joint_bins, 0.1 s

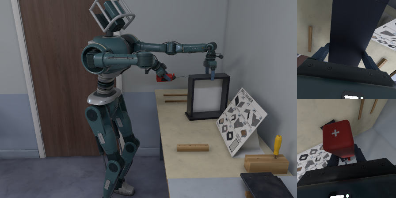R joints 95 4 -102 116 42 -61 -72, 374 164 305, 48 56 -68, -46 82 35, 42. L joints 84 25 -68 42 -110 98 43, 635 297 297, 2 1 -100, 50 -87 0, 95. Torso joints 474. Base. Camera 876 -1517 829, -34 87 -36, 93 36 -1

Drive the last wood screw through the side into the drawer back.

128 128 127 127 128 129 128 74 128 128 128 128 128 128 128 196 129 128 128 128
